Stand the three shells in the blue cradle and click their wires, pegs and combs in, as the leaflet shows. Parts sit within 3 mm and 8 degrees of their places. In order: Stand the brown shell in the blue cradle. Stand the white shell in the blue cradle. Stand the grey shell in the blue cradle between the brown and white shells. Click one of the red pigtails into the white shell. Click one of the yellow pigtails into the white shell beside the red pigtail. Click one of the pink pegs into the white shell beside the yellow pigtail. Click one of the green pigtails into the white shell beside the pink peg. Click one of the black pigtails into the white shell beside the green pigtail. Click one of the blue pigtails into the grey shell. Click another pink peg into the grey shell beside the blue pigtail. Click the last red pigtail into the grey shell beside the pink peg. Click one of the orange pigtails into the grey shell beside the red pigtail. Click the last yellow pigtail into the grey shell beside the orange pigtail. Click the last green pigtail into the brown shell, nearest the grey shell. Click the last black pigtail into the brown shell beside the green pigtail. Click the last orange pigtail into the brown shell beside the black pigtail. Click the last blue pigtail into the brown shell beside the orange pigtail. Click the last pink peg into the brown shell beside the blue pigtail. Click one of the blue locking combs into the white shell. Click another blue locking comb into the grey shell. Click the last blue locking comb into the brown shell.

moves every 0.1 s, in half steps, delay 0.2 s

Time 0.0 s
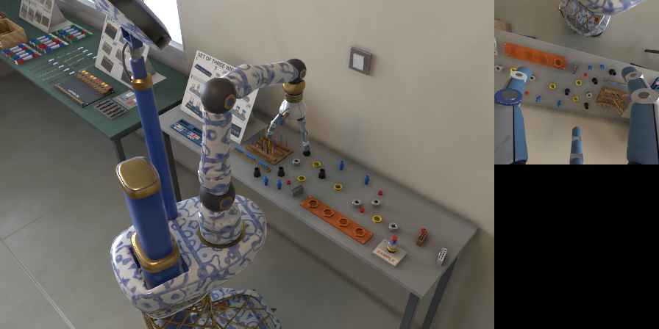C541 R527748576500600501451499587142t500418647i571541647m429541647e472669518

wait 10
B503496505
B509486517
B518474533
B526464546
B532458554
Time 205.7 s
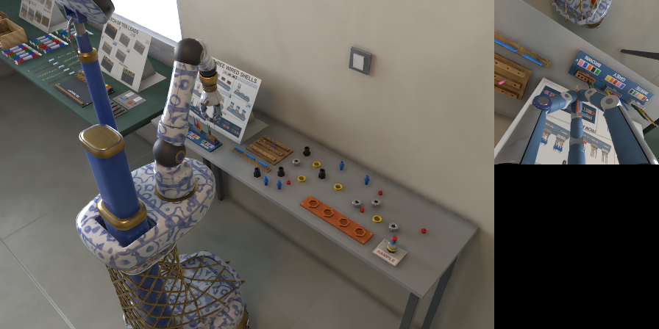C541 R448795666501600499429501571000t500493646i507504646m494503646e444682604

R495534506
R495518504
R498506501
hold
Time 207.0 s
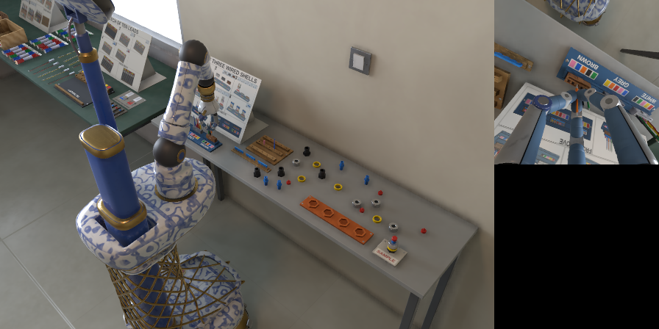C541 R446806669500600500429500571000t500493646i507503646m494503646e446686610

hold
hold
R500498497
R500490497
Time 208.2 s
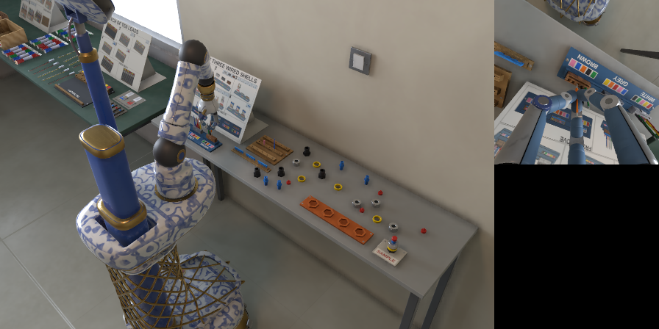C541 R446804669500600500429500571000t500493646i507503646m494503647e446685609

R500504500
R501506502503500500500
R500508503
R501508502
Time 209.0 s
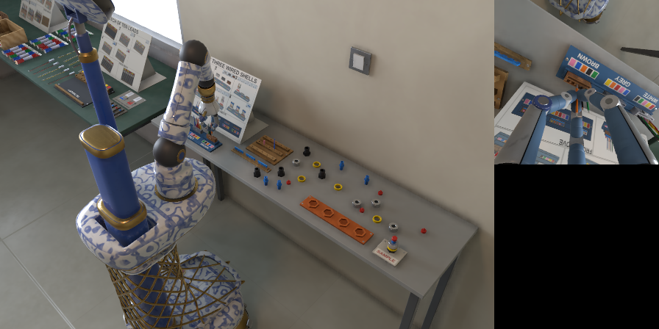C541 R446807669500600501429499571000t500493646i507503646m494503646e446686611

hold
R500508500
R499518498
R499520498
R502516499
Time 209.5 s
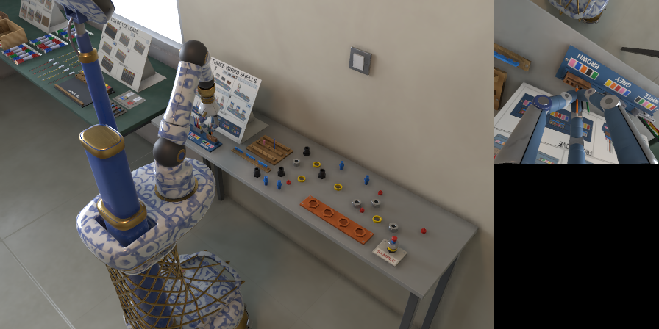C541 R446809669500600501430499571000t500493646i507503646m494503646e446687612

R502514499
R500518500
R500518500
Rm511494494
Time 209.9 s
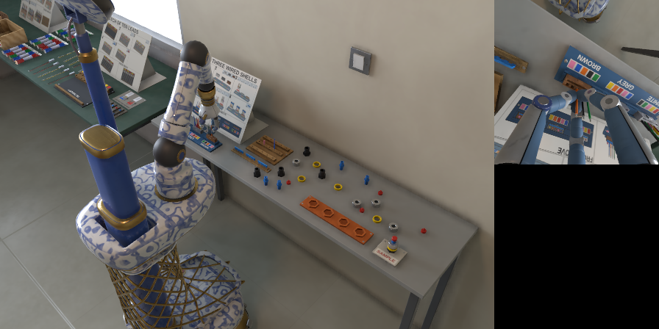C541 R446810669500600502429499571000t500493646i507503645m494503646e446688613

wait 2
R502510499t500504498i495497498m505497497
R502506499t500499500i499500500m500499500
Ri501500500m499500500
Rt500498500i501501500m499501500
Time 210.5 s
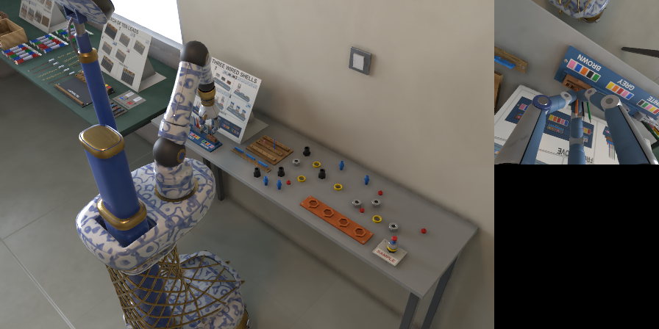C541 R446810669500600502429499571000t500492646i507503645m494503646e446688613

R500506500t500498500i502501500m498501500
Rt500498500i502501500m498501500
Rt500496500i503502500m497502500
Rt500497500
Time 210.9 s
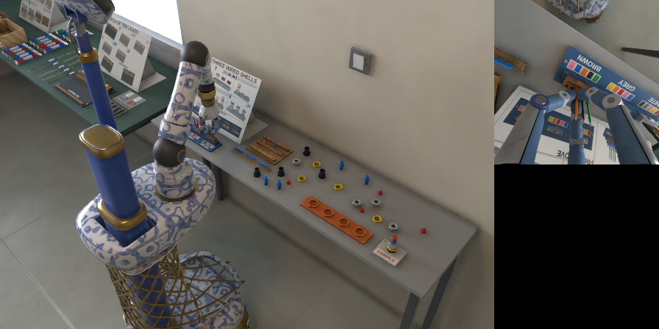C541 R446811669500600501429499571004t500489646i509504646m492504646e447688613

Rm497502500
Ri500501500
R500498500
R500484500i500501501
R500466500t500499500i501501501
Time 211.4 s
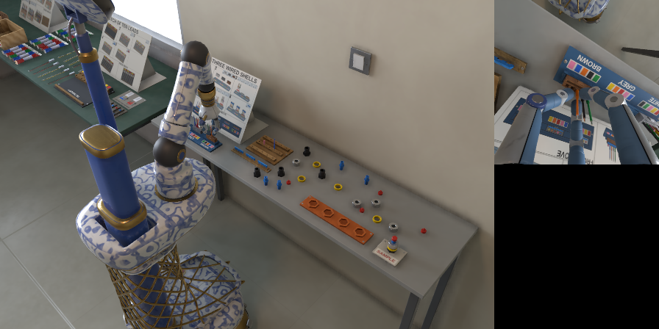C541 R446811669500600501429499571011t500486646i512506646m488507646e447688613

R502444499
R503430498
R525434490500502500500
R551450481498504501500
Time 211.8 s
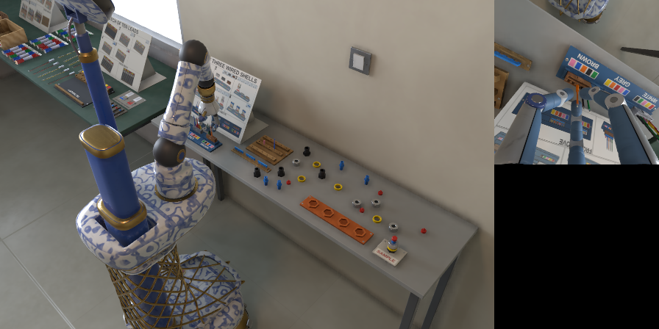C541 R446802669500600502429499571013t500486646i512507647m488507647e445683607

R576474474497506500500
R591492470497508500500
R597500468498508501500
R600502466500506500500
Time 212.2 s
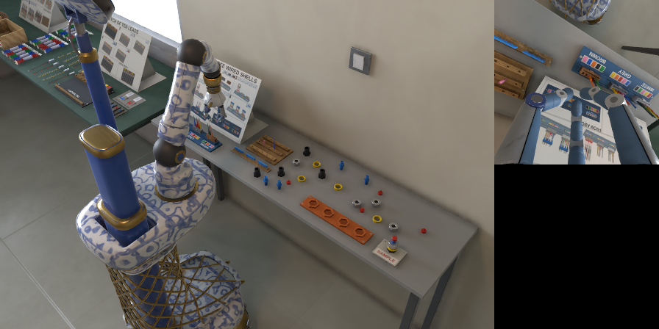C541 R456793665501600501431499573013t500485646i512507647m488507647e447681601

R599502464500506500500
R597500466499508498500
R597500466499508498500
R597500466500508500500
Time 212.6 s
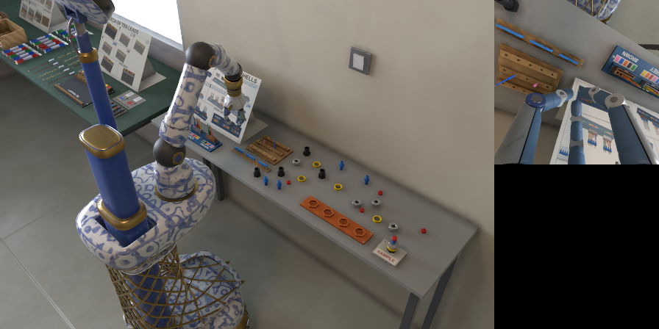C541 R480793657500600501436499577013t500485646i512507647m488507647e456682596

R596500467500506500500
R596500467499506498500
R588506470499506498500
R578512473499506498500
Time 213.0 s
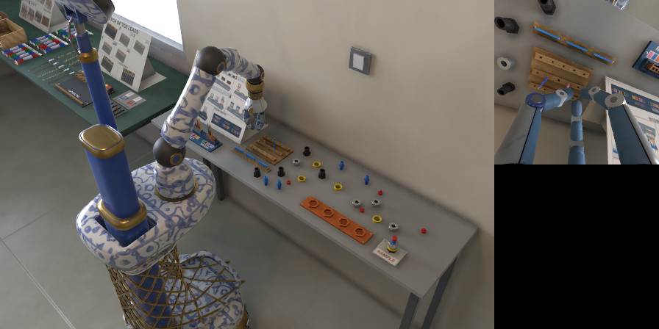C541 R501793650499600500440499580013t500485646i512507647m488507647e465686593

R548522483
R520526493
R504518499
hold
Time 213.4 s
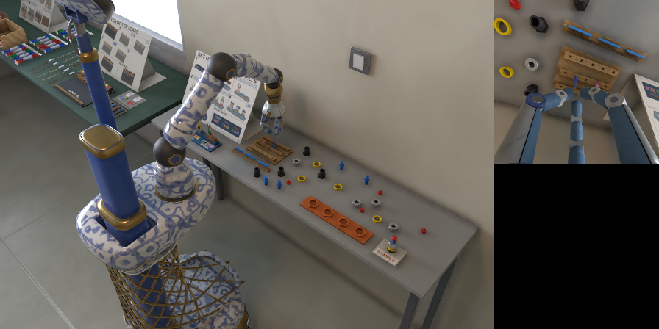C541 R515797645500600500443500582013t500485646i512507647m488507647e471691593

hold
R498498501
hold
hold
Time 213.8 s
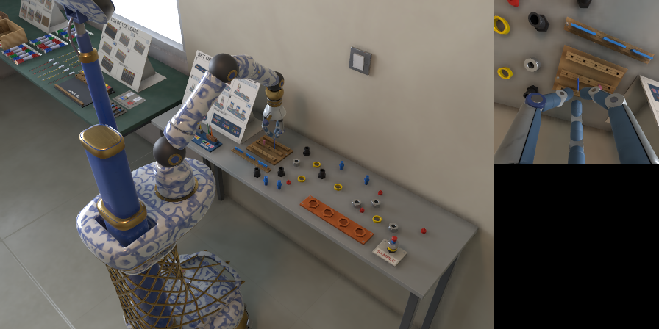C541 R515799645500600500442500582013t500485646i512507647m488507647e471691594

R498514501
R497530502
R497546502
R498554501
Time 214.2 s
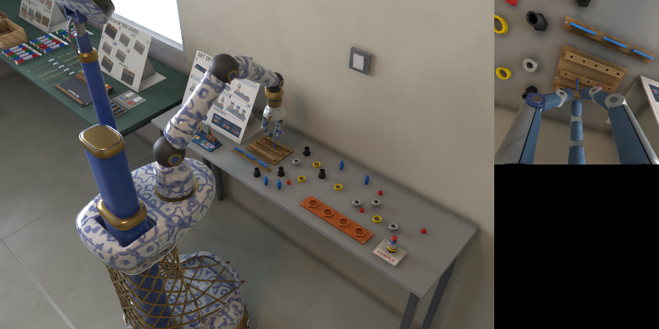C541 R515801646500600500442500582013t500485646i512507647m488507647e471691594

R500548500
R500534500
R500518500
hold
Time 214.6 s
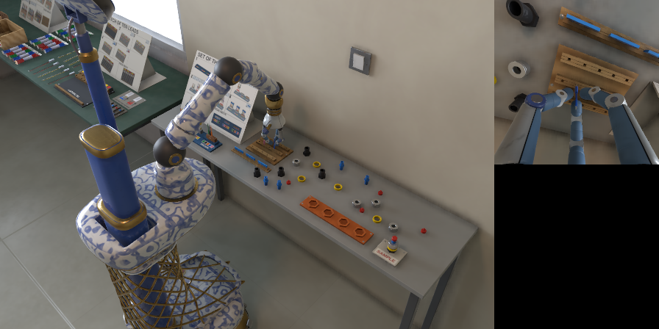C541 R515811646500600500443501582013t500485646i512507647m488507647e475696597

hold
Rt500502500i498499500m502499500
Rt500504500i496498500m504498500
Rm504498500
Rt500504500i495497500m505498500
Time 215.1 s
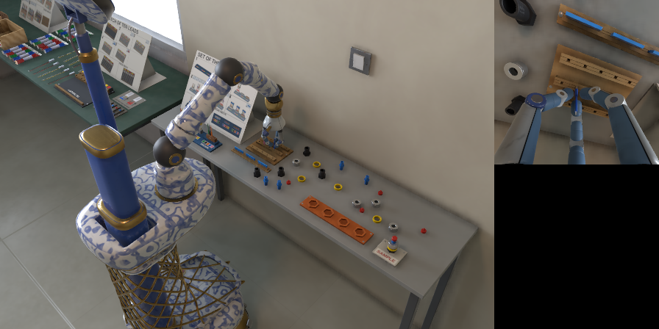C541 R514812646500600500443500582010t500487646i511507647m489506647e476697598

Rt500504500i495497500m505498500
Rt500504500m505497500
Rt500500499i498499499m501499499
Rt500503498i494497496m505497496
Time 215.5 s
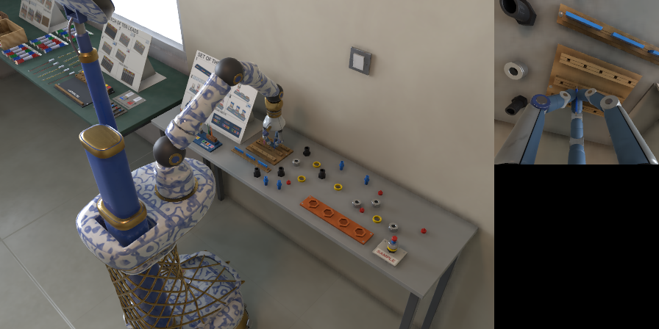C541 R515812646500600500443501582001t500491647i507504648m493504647e475697598

Rt500506496i490494493m509495493
Rt500509496i489494493m511494493
Ri490494494
Rm509495494
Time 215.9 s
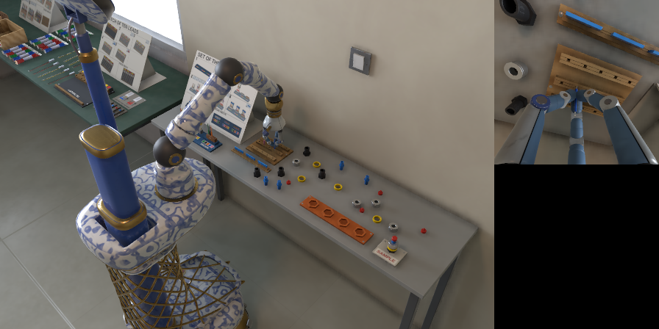C541 R514812646500600500443500582000t500491646i506503646m494503646e476697598

Ri491494494m509494494
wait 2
R499482498
R499464498
R500442500
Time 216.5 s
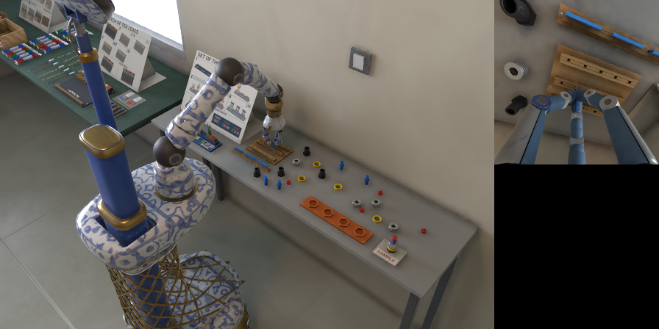C541 R514812646500600500443501582000t500492646i506503646m494503646e475696597

R498424501
R485418504
R466420508
R435448520501496502500
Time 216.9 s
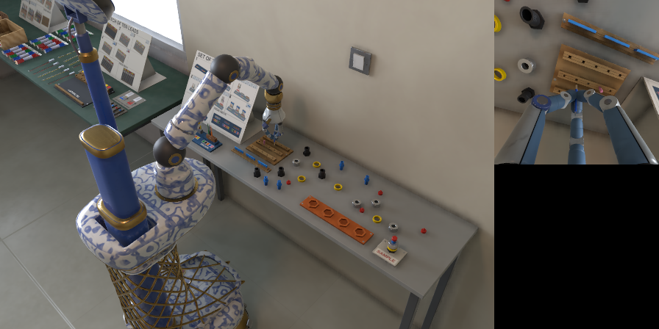C541 R514798646501600500442500582000t500492646i506503646m494503646e469689593

R411476525501492502500
R399492530498492501500
R398496531498492501500
R399500530498492501500
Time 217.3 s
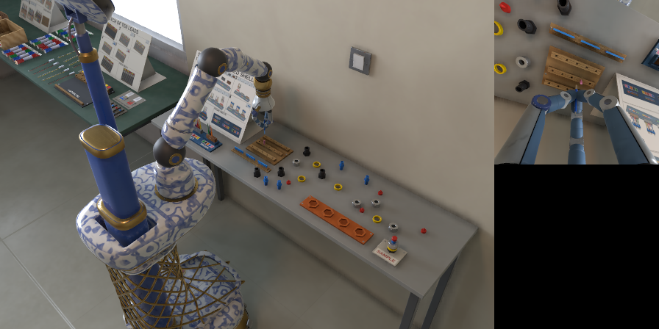C541 R499789650501600501440500580000t500492646i506503646m494503646e459683592

R396500529500492500500
R398500531501492502500
R398500531500492503500
R398500531498492501500
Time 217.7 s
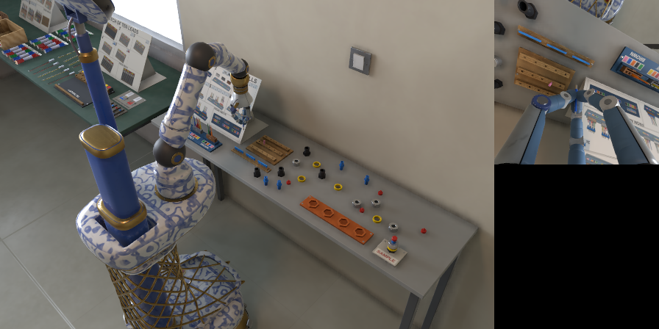C541 R476789657501600500435500576000t500492646i506503646m494503646e450679595

R401504528500492500500
R421522523501492502500
R444546515t500508496i492493495m508494495
R470556510
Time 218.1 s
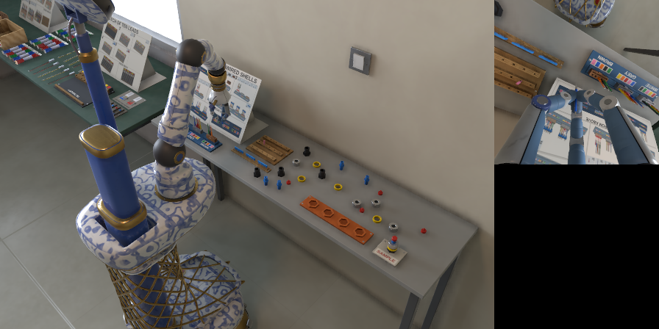C541 R455790663501600500431501572000t500492646i506503646m494503646e445679599

R488554507
R495544506
R495534506
R495518504
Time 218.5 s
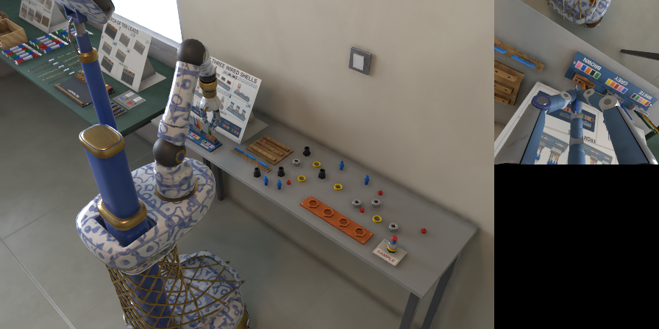C541 R449801665500600500430500571000t500492646i506503646m494503646e446684606

hold
hold
hold
hold
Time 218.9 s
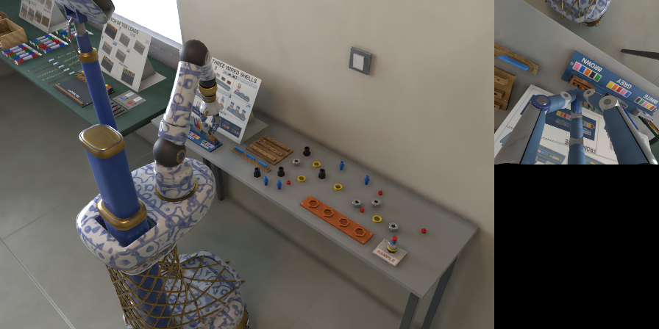C541 R448805666500600500430500571000t500492646i506503646m494503646e447685608

R498500501
R495502504497500500500
R496504505
R501506504
R501508502
R500508500
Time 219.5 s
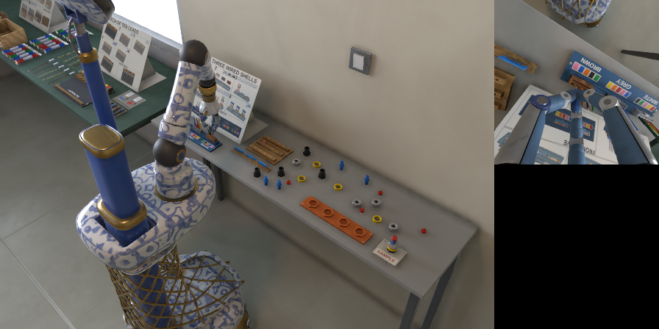C541 R447805667500600499430501571000t500492646i506503646m494503646e446685609

hold
Rt500509495i492494494
hold
hold
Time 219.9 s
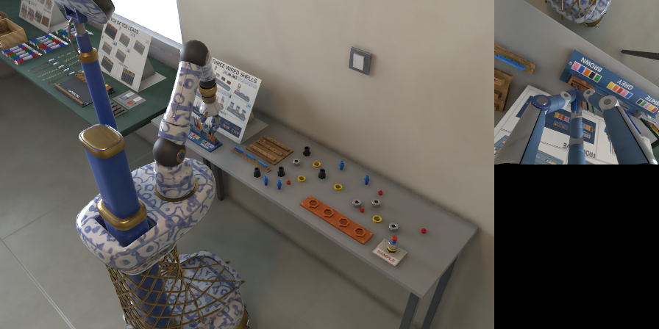C541 R447807667500600499430501571000t500492646i506503646m494503646e447686610

R500508500
R500518500
R500520500
R500516500
